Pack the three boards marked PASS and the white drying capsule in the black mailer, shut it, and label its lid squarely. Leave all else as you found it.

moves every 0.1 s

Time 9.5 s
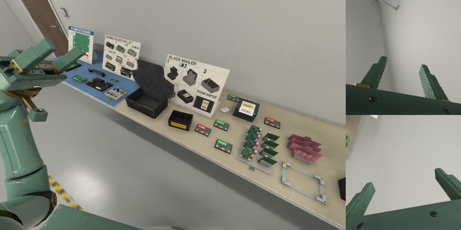C546 R641539336474506596477403500110e634559217 L446523324585450516512549587060e408605269

R476514536516498537500 L489481502495508474500
R475511535515498538500 L487482504495508474500
R479507534514498542500 L485484507494508473500e545510509
R485505531513499545500 L484487510492508473500e546507508
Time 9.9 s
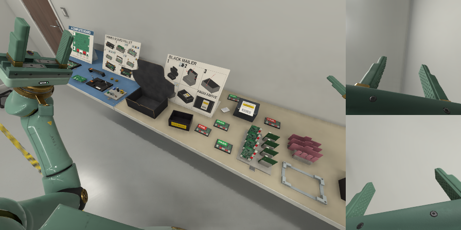C546 R631543352478470593538410480110e621582235 L441515326561422513542545579060e426609273

R499506523509501546500 L484490514491509474500
R514507513505503546500 L484492518489510474500
R532511500500505542500 L486496522487511474500
R545514490496507537500 L489500526485512474500
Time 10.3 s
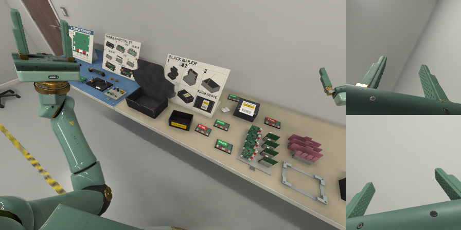C546 R640547356507461592584452473110e612591242 L434513335529407521569536563060e444610275

R550516483493508533500 L495504532482514474500
R548518481490508529500 L502508538480517476500
R540525485486508526500 L512512543477519479500
R531531489484508524500 L523515545475521483500
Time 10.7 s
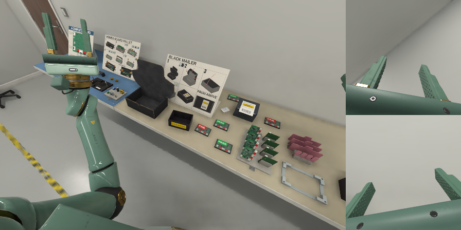C546 R658557350531486594594486468110e628574228 L437517352506411546592522532060e454610274

R522537491482507521500 L533517542474521489500
R513541492480506519500 L540517536475520497500
R504544492479505517500 L540517528477517504500
R496546493478503515500 L536519522479512511500
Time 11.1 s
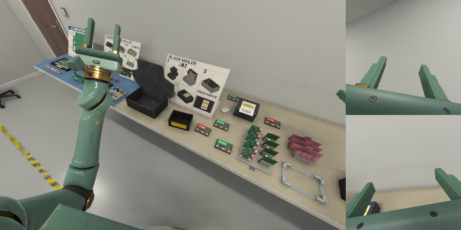C546 R663576347538523590592501461110e635557225 L453523367518431570597524498060e430609275

R489547493477501513500 L525521517481505519500
R484547492477499512500 L514522514482500524500
R478545491477496511500 L505521513483497527500
R473543491477494510500 L500521512483495528500
